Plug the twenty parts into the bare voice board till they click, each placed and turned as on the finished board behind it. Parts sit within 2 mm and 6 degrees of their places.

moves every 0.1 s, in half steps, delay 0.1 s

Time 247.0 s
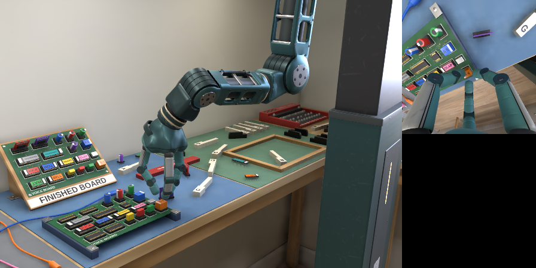C517 R485603486498600497597502476015t500485652i513508652m486508652e555545525

R480468571507524500500t500505500i496497500m504497500
R471474600510534500500t500505500i495497500m505497500
R467484618513544501500t500505500i495497500
R465492622514548502500t500505500i495497500m505497500
R466498623515552504500t500501499i498499499m502499499
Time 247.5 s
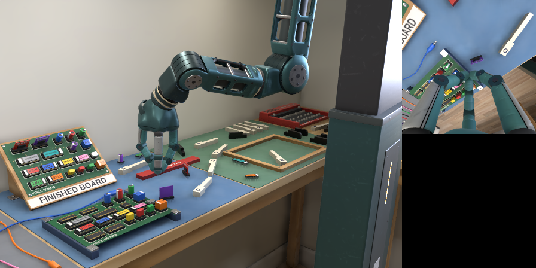C517 R479596509498600505587504451001t500492653i507504653m492505653e554545526

R466500623516554505500t500505498i493496496m506497497
R465500622519556509500t500506497m506496496
R463500623520556510500m506497497
R463500623520554510500t500505498
R464500625518554512500
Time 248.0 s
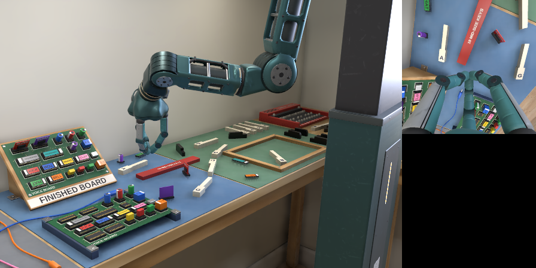C517 R470596541498598520554518418000t500493653i507504653m493504653e544543526

R464502625517552513500
R465506622518548514500
R465516619515542514500
R468526609512536513500
R476532579510526510500
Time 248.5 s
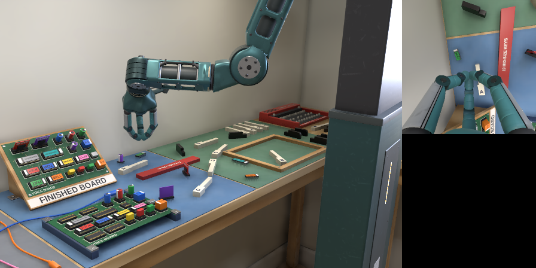C517 R462598572499594533513533406000t500493653i507504653m493504653e528539532

R485534548507516507500
R492532520505508504500t500504498
R496526508
R498516501i494497497
R500508500
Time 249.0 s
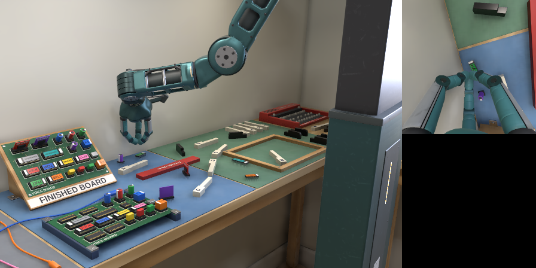C517 R459606581499593537501537407000t500493653i507504653m493504653e520535534

hold
hold
hold
R507514510
R512526521
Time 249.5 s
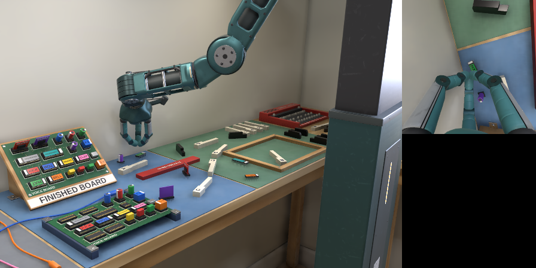C517 R459607582499593537501537407000t500493653i507504653m493504653e520535534

R510532517
R503530508
R500524500i495497497
R500516500
R505508496t500503497
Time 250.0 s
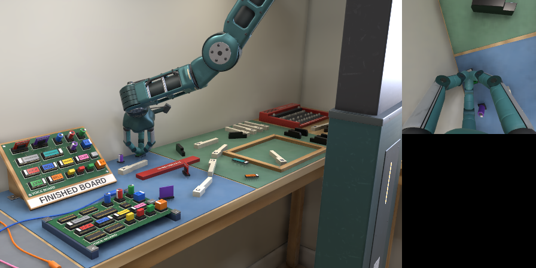C517 R460613584499593538501538407000t500492653i506504653m493504653e517533536

R511508492
R519508489
R524506485
R529506482i496498498
R532506479
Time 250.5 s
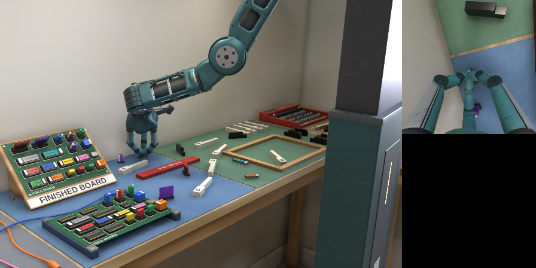C517 R464614582498593538501538407000t500492652i506503652m493504652e522536535

R534506478m504497498
R532506479
R529506482i497498498
R523506484
R517506490m504498498
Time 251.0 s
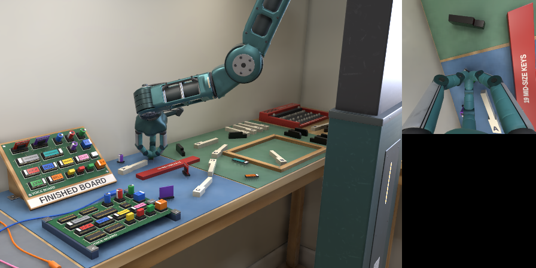C517 R471614577498593538501538407000t500492652i506504652m493504652e532540532

R511506492
hold
Rt500503498
Ri497498498
Rm503498498
R504504499t500503499
R504490499t500498499i502501499m498501499
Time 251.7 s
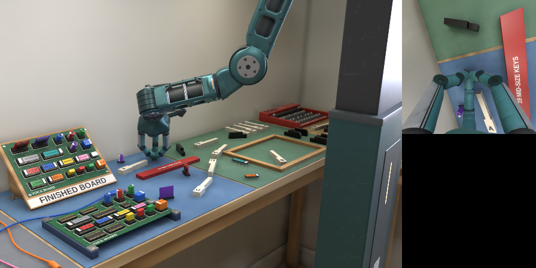C517 R472614576498593538501538407000t500492652i506504652m493504652e533541531

R503472500497500500500t500489501i511506501m491505501
R498446501486500501500t500484501i516509501m486508501
R500432503472500498500
R496430508457502499500i507504500
R493440510452500498500
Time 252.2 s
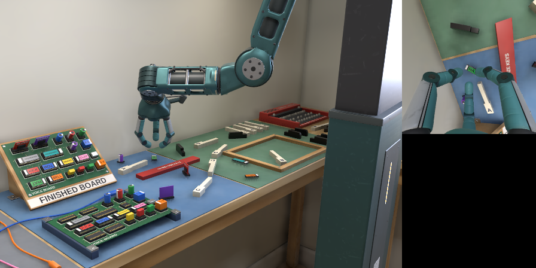C517 R472601576499598520501520402032t500476653i522513653m480512653e537542533

R489458508462500498500
R489478505476498498500i499500500
R492492503489500498500t500501500
R498500501m501500500
hold
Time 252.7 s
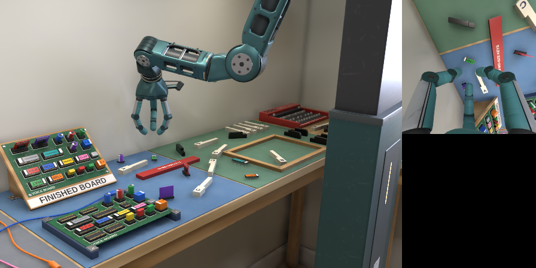C517 R470595577500600500501500400032t500476653i521512652m479512653e533540538

Ri499499500
hold
hold
Rt500497501i502501501m498501501
Rt500483504i515509504m485509504
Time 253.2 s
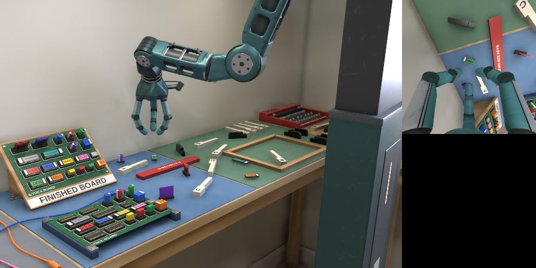C517 R470596577500600500501500400032t500476653i521512653m479512653e533540537

Rt500461505i534520505m466519505
Rt500450500i545526500m456526500
Rt500462496i537522495m463522495
Rt500477494
Rt500490497
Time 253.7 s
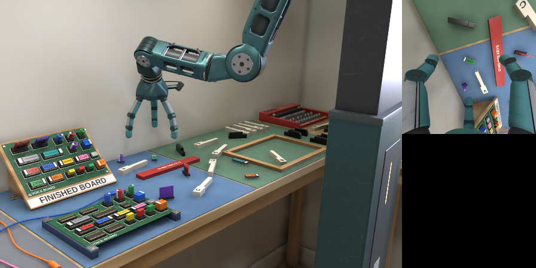C517 R470596577500600500501500400144t500420654i570540654m430540654e533540537

hold
hold
hold
R500518500t500511500i495497500m504498500
R500536500t500513500i490494500m509495500
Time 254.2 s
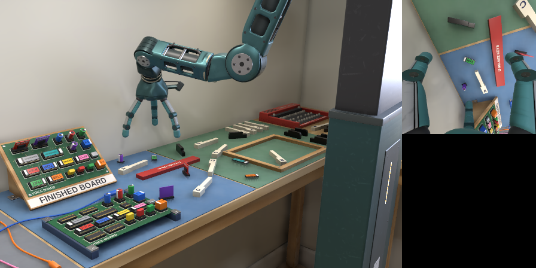C517 R470597577500600500501500400148t500418653i571541652m428541653e533540537

R502556499t500511500i489494500m510494500
R500566500t500507500i490494500m509495500
R500568500t500505500i490494500m509495500
R500560500t500504499i490494500m509495499
R503542500t500505499i490494500m509495499
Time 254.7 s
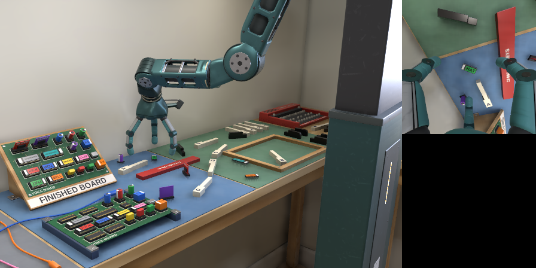C517 R470612577501600500501500400113t500433653i554531652m444532653e531539538

R502526499t500507500i490494500m510494500
R500512500t500508500i490494500m511494500
Rt500509500i490494498m511494500
Rt500508500i490494494m510494497
Rt500508500i490494490m510494492
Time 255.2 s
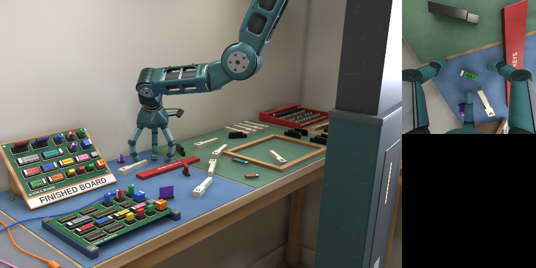C517 R471616577500600500501500400081t500445652i538522650m460523652e530539538

Rt500508500i489494486m510494488
Rt500511496i496498493m509495487
Rt500512492i497498495m504498494
Rt500511489m503498496
Rt500510489i500500499m500500499
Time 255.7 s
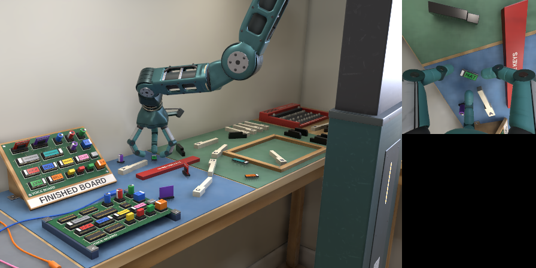C517 R471616577500600500501500400052t500462645i528516637m472516638e530539538

Rt500508498i495497497m506497497
Rt500498503i499500500m501500500
Rt500499499i500500499
R500500500500496500500t500502494i497498500m503498500
R500498500500492500500t500505494m504498500
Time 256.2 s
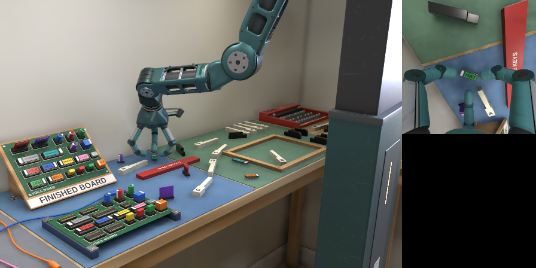C517 R471616577500600500501500400047t500466641i526515636m474515637e530539538

R500498500500486500500t500504497i496498500m504498500
R501498502500480500500i496498500m504498500
R501500502500472500500t500503500i496498500m504498500
R501500502500468500500t500505500i496498500m504498500
R500498500500466500500t500505500i496498500m504498500
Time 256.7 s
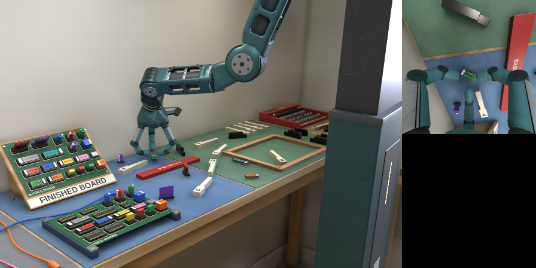C517 R471615577500600500522500402031t500473636i520511636m481511636e534540538

R501500502498464501500t500504500i496498500m504498500
R501502502498464501500t500504500i496498500m504498500
R501502502500464500500t500504500i496498500m504498500
R500502500500468500500t500504500i496498500m504498500
R500502500500472500500t500504500i496498500m504498500
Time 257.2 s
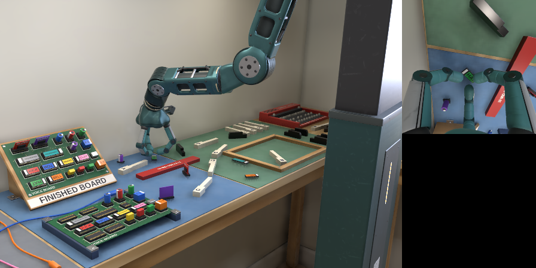C517 R471616577501600500551500414018t500480636i514508636m486508636e538542537

R500502500501480502500t500504500i496498500m504498500
R500502500501486502500t500504500i496498500m504497500
R500502500500490500500t500505500i496498500m504497500
Rt500505500i496498500m504497500
R500504500t500505500i496498500m505497500
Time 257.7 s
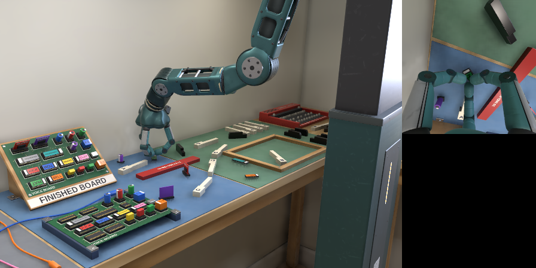C517 R471616577500600500561500421006t500486636i509505636m492505637e540542537

R500508500t500505500i496498500
R500512500t500505500i496498500
R500512500t500505500
R503510500t500502498i496498497m505497496
R509508499t500502497i495497496
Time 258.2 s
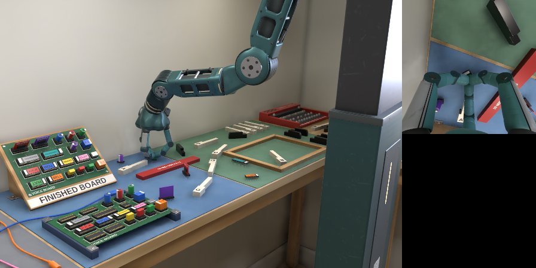C517 R471618577500600500561500421000t500492637i507504638m494504638e539542537

R514508499t500502498i495497497
R519508499m505497497
R523506498t500503499
R526506498i496498497
R526506498
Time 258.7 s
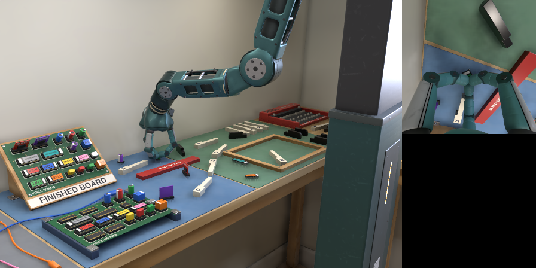C517 R475618577500600500561501421000t500491637i507504637m494503637e543543536

R523506498
R519508499m504498497
R513506498
R509506499
Ri497498498
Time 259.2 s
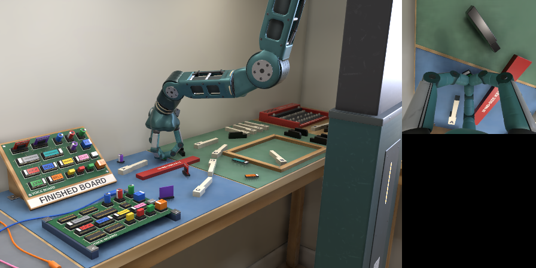C517 R478618577500600500561501421000t500491637i507504637m494503637e546544535

hold
hold
R502500499t500500499i499500498m501499498
R498496501t500491500i509505500m491505500
R494492502t500481501i518511500m481511500
R492488499t500479502i520512500m479512500
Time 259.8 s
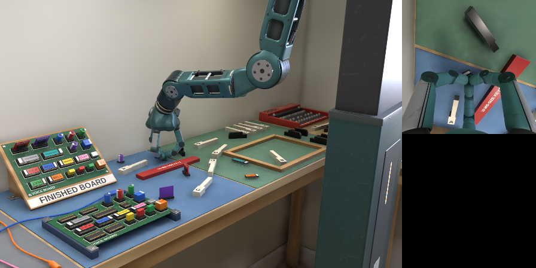C517 R478617577500600500561500421017t500482637i514508636m486508637e546543535

R493488497i514508500
R494492499t500494500m493504500
Ri502501500m498501500
Rt500500499
R500500500
hold
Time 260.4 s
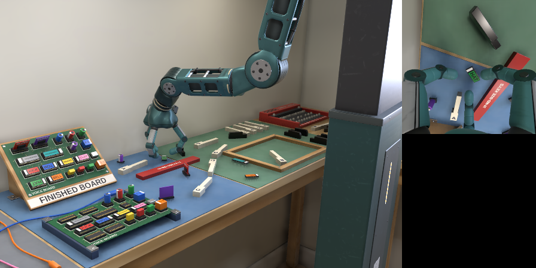C517 R476616577500600500561500421048t500469637i528516636m472516637e545543535

Rt500501499i498499500m502499500
R504508499t500507500i493496500m507496500
R507518500t500510500i490494500m511494500
R504522499t500511500i490494500m511494500
R500516500t500500499i499499499m501499499
R500508500t500501498i497498498m503498497
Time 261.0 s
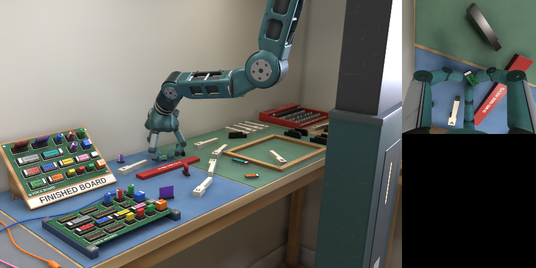C517 R477619577500600500561500421025t500479637i518510636m483510637e545543535

R500504500t500501500i496498500m504498500
Rt500503501i497498501m503498501
Rt500504501i499500501m500500501
Rt500505500i501501500m498501500
Rt500501498i497498498m503498498
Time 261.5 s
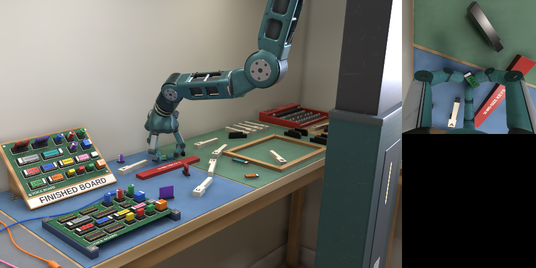C517 R477620577500600500561500421022t500482637i517510637m484509637e545543535

Rt500500498i495497498m505497498
hold
Rt500501499i495497498
hold
hold
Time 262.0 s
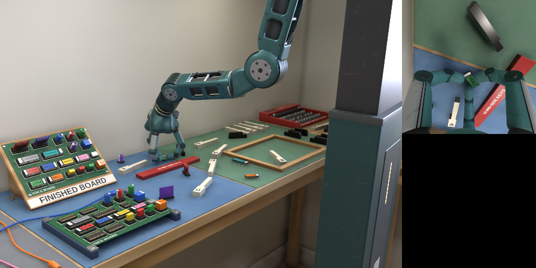C517 R477620577500600500561500421021t500482635i517510637m485509637e545543535

R500496500t500501500
R500490500
R500474500
R502458499
R503450493
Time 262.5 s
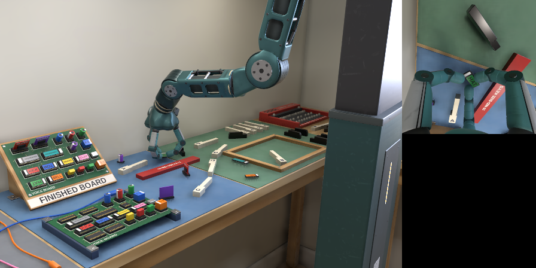C517 R477615577500600500561500421020t500482635i517510637m485509637e546544535

R503450480
R507450445
R514450411
R521460386
R521472376
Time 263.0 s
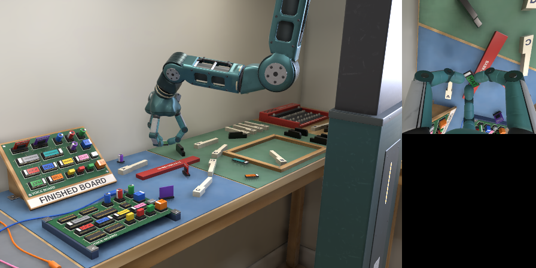C517 R480602561500600501561501421020t500482635i517510637m485509637e555545529

R522484370497502500500
R521494372
R520500374
R521500379
R519500393
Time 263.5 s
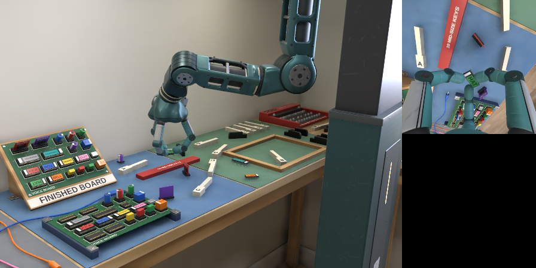C517 R486600528500600500561500420020t500482635i517510637m485509637e561545529

R514502411
R507504438
R505504462
R503504483
R503502493
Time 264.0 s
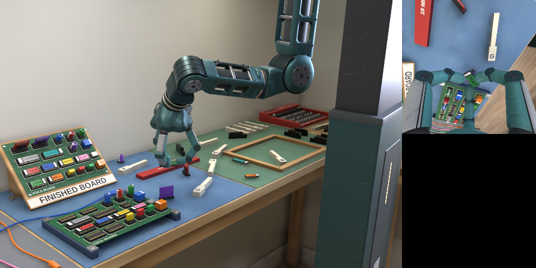C517 R488601514500600500561500420020t500482635i517510637m485509637e559545528

hold
hold
hold
B500500499
B500500494
B500500487
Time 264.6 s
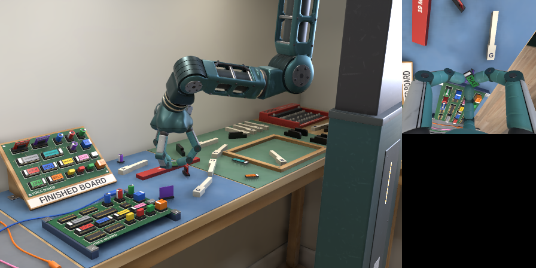C517 R488601514500600500561500420020t500482635i517510637m485509637e559545528

B499500479
B499500472
R500500500500502500500 B499500465
B500500459
R498500501 B499500453
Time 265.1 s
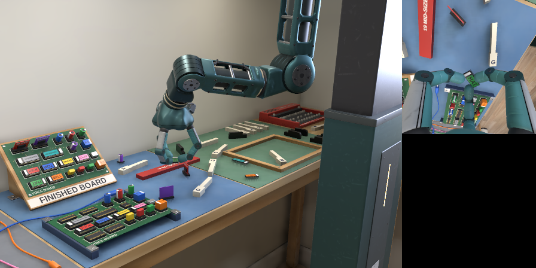C517 R489601523500600500551500414020t500482635i517510637m485509637e560545529

B499500447
B499500441
B499500436
R502500501 B498500432
B498500427
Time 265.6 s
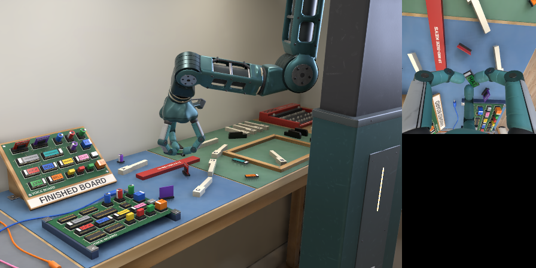C517 R492601539500600499534499406020t500482635i517510637m485509637e563545531

B498500423
B499500419
B498500417
B498500414
B498500413
